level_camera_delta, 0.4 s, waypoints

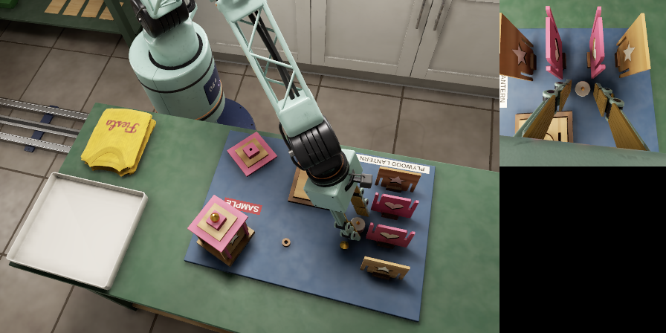R 138 1051 391, 31 94 -15, -44 0 -90, 59. Camera 1103, -11 87 47, 99 13 0

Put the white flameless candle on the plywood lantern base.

R500500500500500500473
